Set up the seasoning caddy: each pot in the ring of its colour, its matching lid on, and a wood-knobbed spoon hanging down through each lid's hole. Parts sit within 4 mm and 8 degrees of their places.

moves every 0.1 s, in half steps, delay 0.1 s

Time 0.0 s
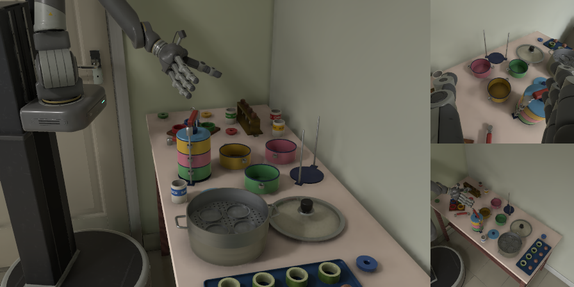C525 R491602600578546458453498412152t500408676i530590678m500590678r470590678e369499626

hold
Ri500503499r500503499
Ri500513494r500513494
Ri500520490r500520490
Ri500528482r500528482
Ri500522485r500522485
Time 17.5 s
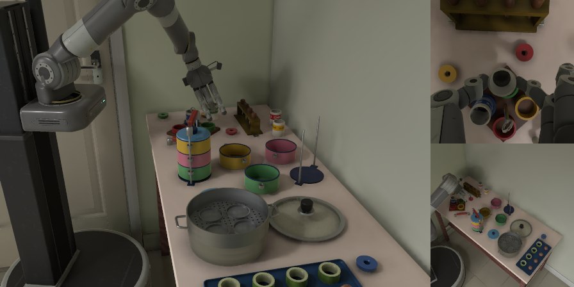C525 R494648660536593507519500402041t500466675i530603673m500530677r470603673e443527578

R482514484
R492512494
hold
hold
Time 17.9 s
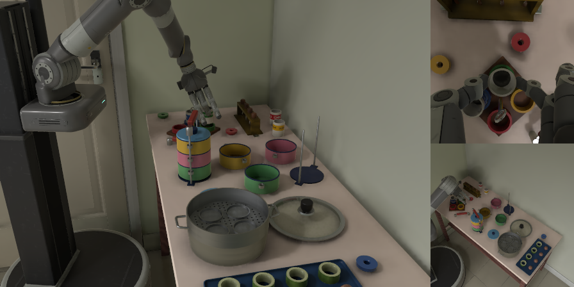C525 R492651658535593507519500402041t500466675i530603673m500530677r470603673e443527578

hold
R500510500
R499522498
R499530498
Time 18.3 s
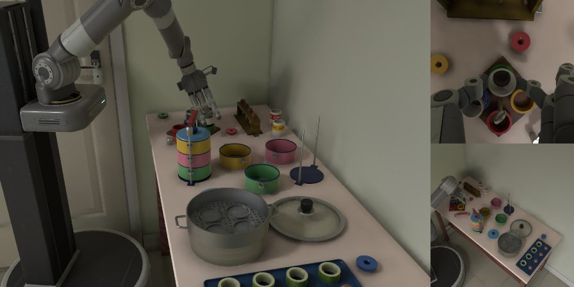C525 R492653657535593507519500402041t500466675i530603673m500530677r470603673e444528578

R498530501
R498522501
R500512500
hold
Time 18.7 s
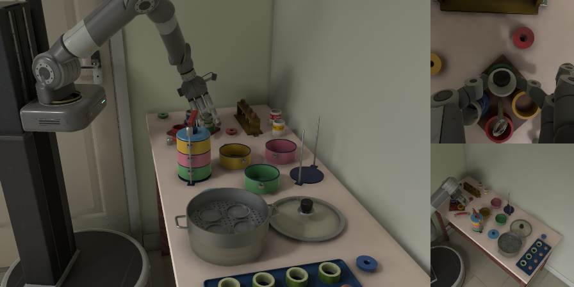C525 R492658658535593507519500402041t500466675i530603673m500530677r470603673e446531579

hold
R500502500
hold
Rt500509498i500504498m500487497r500504498
R500500500t500503499i500501499m500495499r500501499
Rt500499500i500501500m500501500r500501500
Rt500498500i500499501m500502500r500499501
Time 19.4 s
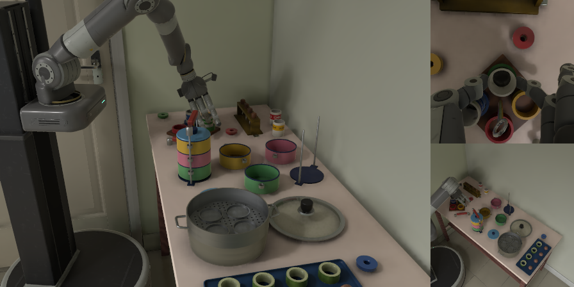C525 R492658657535593507519500402042t500466675i530604673m500531678r470604673e446530580

Rt500497500i500496503m500503500r500496503
R500498500t500496500m500504500
R500494500t500487500i500510493m500512500r500510493
R500482500t500485500i500511493m500515500r500511493
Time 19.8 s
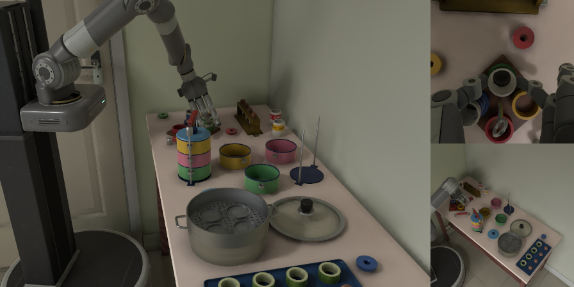C525 R492658657535593507519500402047t500463676i530601675m500534678r470601675e446530580

R502468499t500488500i500518487r500518487e487486490
R506456498500502500500i500512492r500512492e481482487
R517450496500504500500e479480491
R546460493500508500500i500511491r500511491e493494495
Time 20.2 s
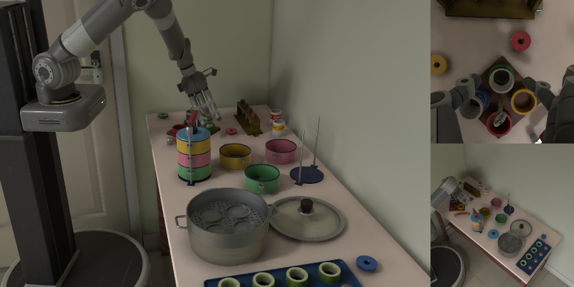C525 R493650657535593507518500402075t500450676i530615666m500548678r470615666e442526577

R576478488500516500500e513514500
R597490484500520500500i500507494r500507494e525528505
R602492482500520500500e530534508
R605492482499520498500e532536513
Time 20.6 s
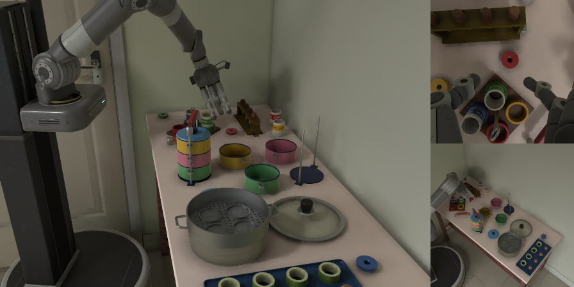C525 R510645654536593502506500400076t500449676i530624658m500549678r470624658e446531578

R605492482500522497500e531538518
R606496484500522497500
R606502484500520497500
R605508488500520497500
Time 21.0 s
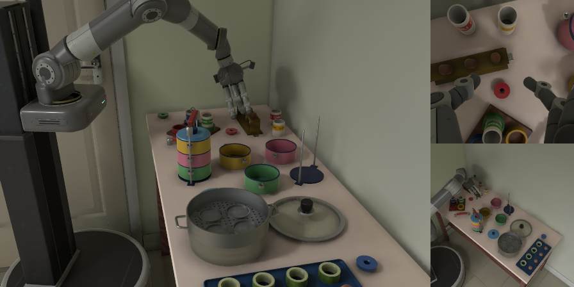C525 R534644650536593496489500401076t500449676i530623658m500549678r470624658e454541583

R606514490500522497500
R602516491499520496500
R590520492499516496500
R563522494500512497500
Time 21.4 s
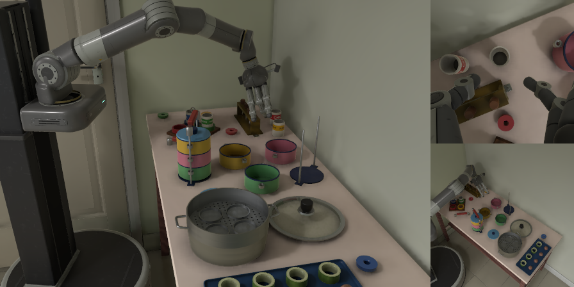C525 R554647648535593491476500403076t500449676i530623658m500549678r470623658e460552591

R536520496
R516512500
hold
hold
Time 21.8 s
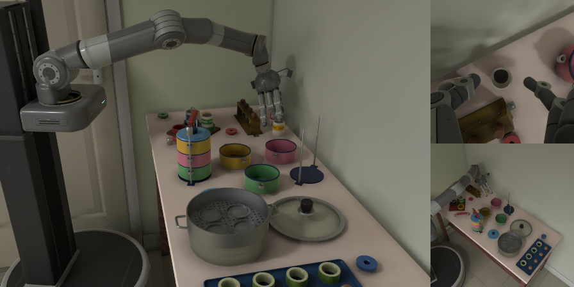C525 R564651647535593489471500404076t500449676i530623658m500549678r470623658e464561596

hold
R499506498t500504500m500496500
R500514500t500512500m500488500
R500528500
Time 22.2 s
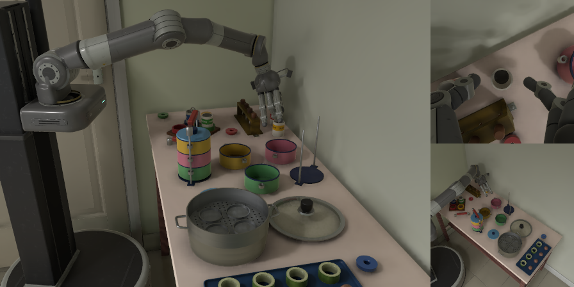C525 R564652647536593489471500404073t500451676i530623658m500547678r470623658e464561596

R500538500t500512500m500488500
R500536500t500512500m500488500
R500528500t500502500i500501499m500497500r500501499
R500518500t500506499i500499501m500491498r500499501
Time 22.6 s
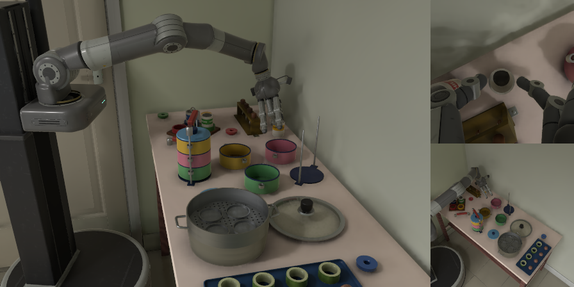C525 R564659647536593489471500404045t500464676i530623658m500533678r470623658e465565597

R498512501t500509498i500495504m500486496r500495504
Rt500512497i500491507m500483495r500491507
Ri500491507m500485496r500491507
Rt500512497i500492506m500484496r500492506
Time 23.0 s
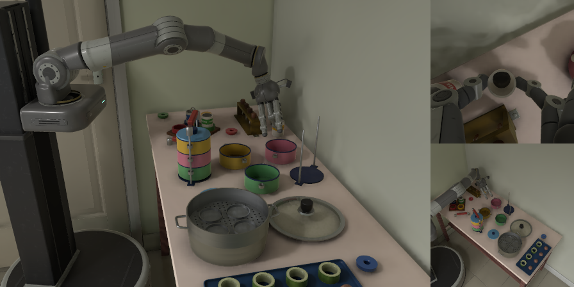C525 R564661647536593489471500404041t500466675i530617664m500530677r470617664e465565597

Ri500492505r500492505
Ri500492505r500492505
Ri500492505r500492505
Ri500492505r500492505
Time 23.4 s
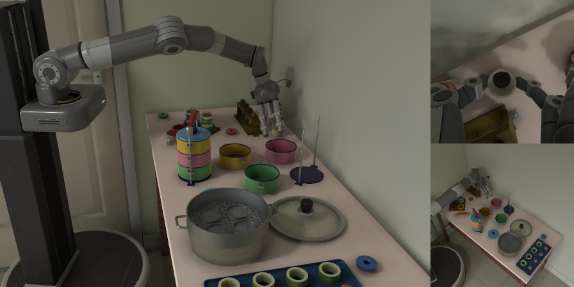C525 R564661647536593489471500404041t500466675i530607670m500531677r470607670e465565597

R499490498i500492504r500492504
R496476495e497488487
R477462485500492500500
R454458473500482500500i500496502m500483496r500496502
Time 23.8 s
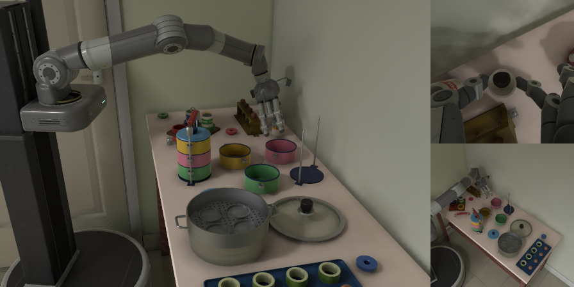C525 R563658647536593490472500404041t500466675i530598675m500531677r470598675e464561593

R434460461500474500500
R420468455500468500500
R415476454500466500500
R413480458500466503500e452454412
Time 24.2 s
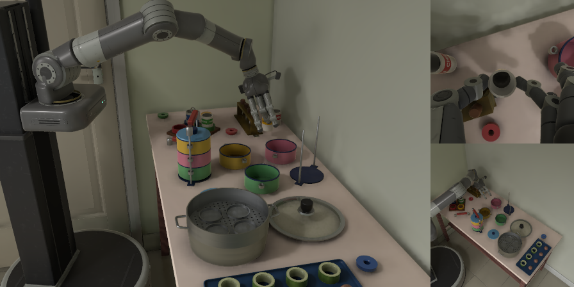C525 R550651639538592496489500401041t500466675i530595676m500531678r470595676e458549579

R412486467500466503500
R414490473501466502500
R414490481501466502500
R415492485500466503500
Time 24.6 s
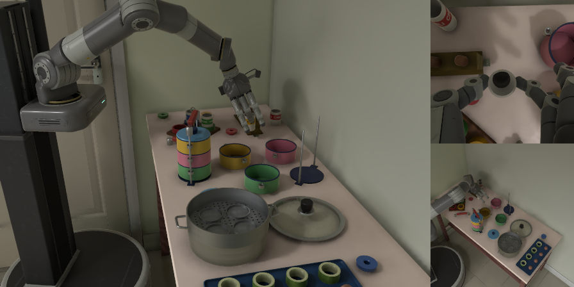C525 R528647631538592507518500402041t500466675i530595676m500531678r470595676e444537558

R414494488500464503500e456488441
R411496491500464503500e457494439
R410498495501466502500e458496447
R412498504501466502500e461498454
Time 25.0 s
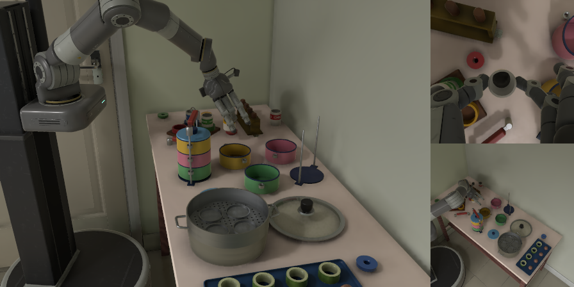C525 R511646629535593515541499409041t500466675i530595676m500531678r470595676e436535549

R415500519500466503500e473502465
R418504532501466502500e486506480
R425510542501470502500e499508493
R435514544500474500500e510510502
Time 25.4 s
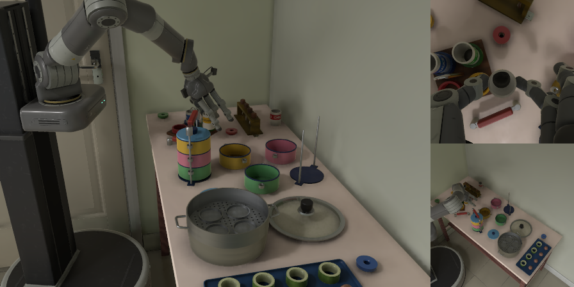C525 R490647634529593525565500424041t500466675i530595676m500531678r470595676e430534541

R454518533500484500500
R474518516500492503500
R488510505
hold
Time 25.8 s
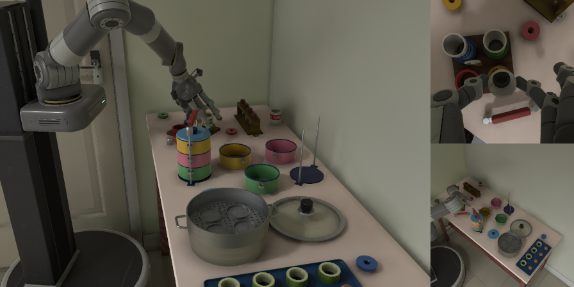C525 R481650640526593527573500432041t500466675i530595677m500531678r470595676e432536543

hold
hold
R501510502
R501522502
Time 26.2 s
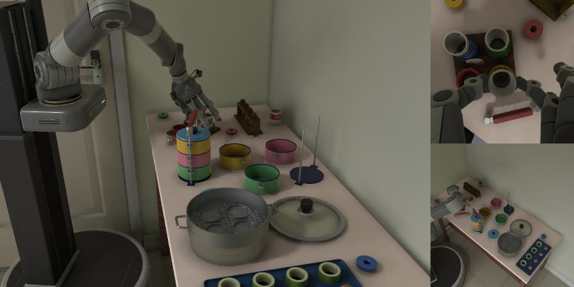C525 R481651640525593527573500432041t500466675i530595676m500531678r470595676e432536543

R501530502
R500530500
R499522498
R500512500e507512496
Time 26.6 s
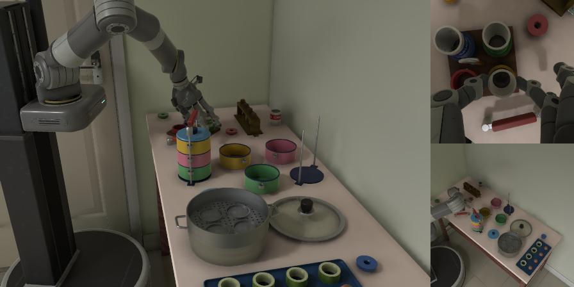C525 R481658641525593527573500432041t500466675i530595677m500531678r470595676e436539544

hold
R500502500
hold
hold
Rt500508498m500487496
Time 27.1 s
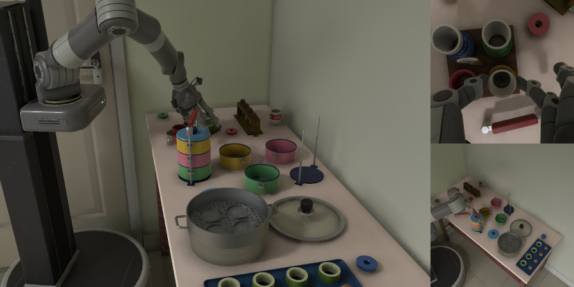C525 R481658641525593527573500432042t500466675i530595677m500531678r470595676e437540543

R500500500t500503499m500495499
Rt500499500m500501500
Rt500498500m500502500
R500498500t500497500m500503500
R500496500t500496500m500504500
R500484500t500487500i500514492m500513500r500514492
R500472500t500486500i500522487m500515500r500522487
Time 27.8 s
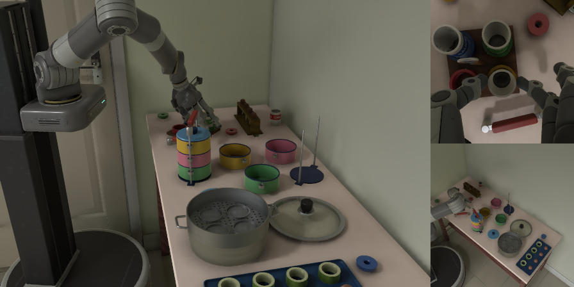C525 R481656641525593527573500432053t500461675i530597675m500537678r470597675e436539543

R500458497i500523486r500523486
R507450489502502499500i500516489r500516489
R524460475502508499500i500510492r500510492e471488480
R544478463502514499500e482502479
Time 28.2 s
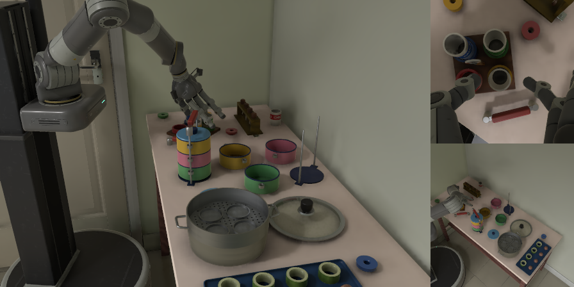C525 R483648639527592527572500430075t500450675i530620661m500548678r470620661e431534542

R563490479503518497500i500503497r500503497e504504499
R575494505503520497500i500502498r500502498e527504527
R582496533502522496500e544504549
R584494550502522496500i500504497r500504497e551504564
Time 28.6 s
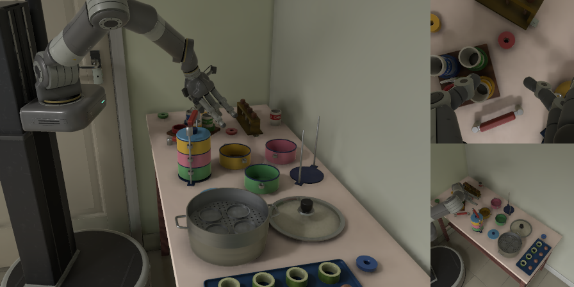C525 R500645638532591524560500420076t500449675i530622660m500549678r470622659e434536545

R582492554502522496500e552504571
R582492554502524496500i500502498r500502498e549508571
R585494554501524494500e548512572
R588494552501524494500e546518574
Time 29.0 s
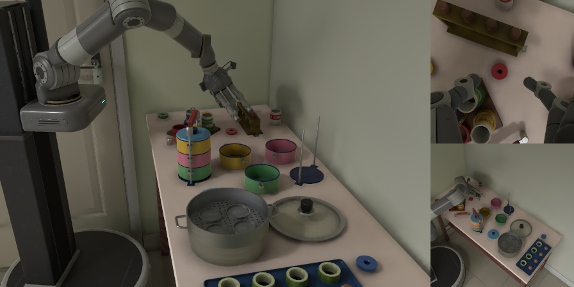C525 R518644650538591519545500410076t500449675i530625657m500549678r470625657e446538561

R588496552502524493500e543522573
R586500550502524493500
R586504550501522494500
R586506553501522494500
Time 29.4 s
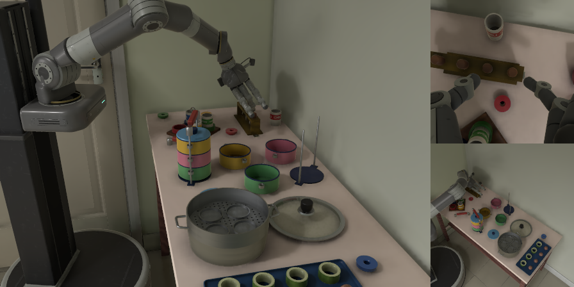C525 R535644659543589514530500405076t500449675i530625657m500549678r470625657e453543573

R586510553502524493500
R586512550501524492500
R581516544499522493500
R572520539501518494500
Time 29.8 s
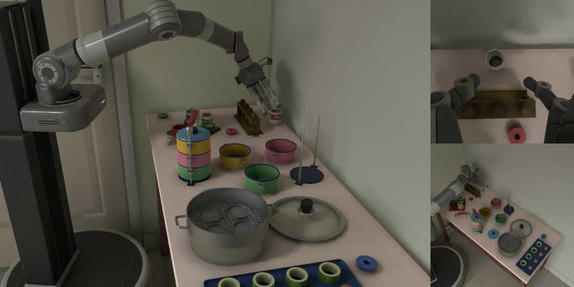C525 R557647671548588505511500401076t500449675i530625657m500549678r470625657e462556597

R549522527501512494500
R528520515
R512510505
hold
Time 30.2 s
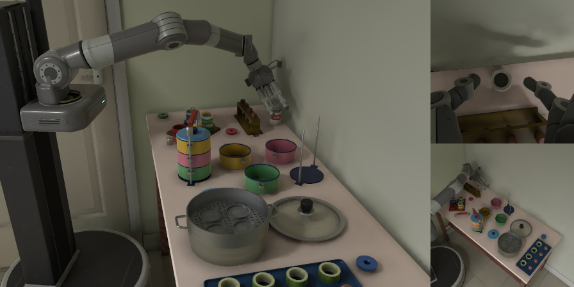C525 R564651676549587503505500400076t500449675i530625657m500549678r470625657e464564605

hold
hold
R500500500500502500500
R500504500t500509500m500492500
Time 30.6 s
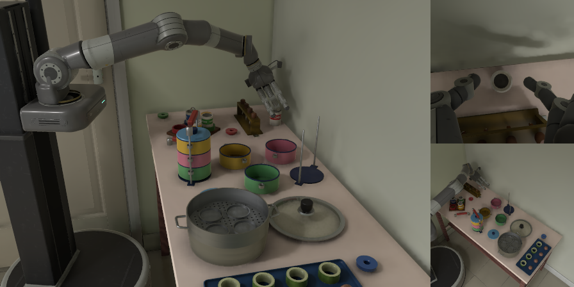C525 R564651675550587503505500400076t500449675i530625657m500549678r470625657e464563605

R500510500t500512500m500488500
R500520500t500512500m500488500e505516496
R500534500t500512500m500488500
R500538500t500507500m500494500
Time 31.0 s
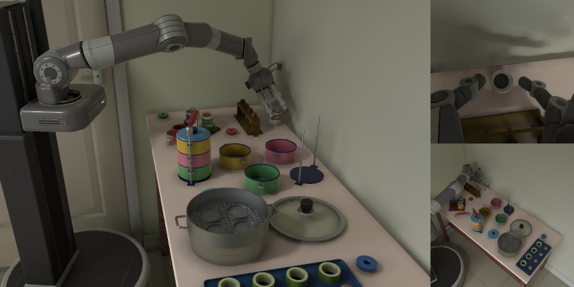C525 R564654676550587502505500400055t500460675i530625657m500538678r470625657e465565605

R500532500t500503500i500499501m500495499r500498501
R497524500t500502500i500500499m500498500r500500499
R499516498t500504500i500500499m500496500r500501499
R500506500i500501499r500502499
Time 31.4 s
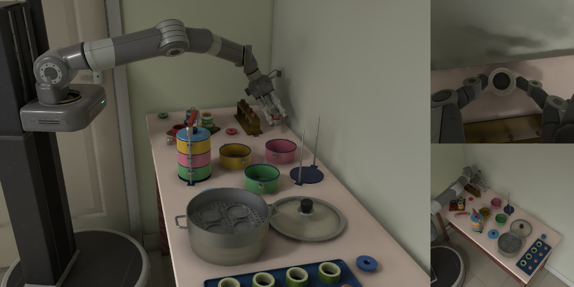C525 R564661675550587502505500400044t500465676i530624657m500532678r470624657e466569606

Rt500502500
Rt500505499i500498502m500490498r500494505
Rt500509497i500493506m500483495r500492507
Rt500510497i500493506m500483495r500493506
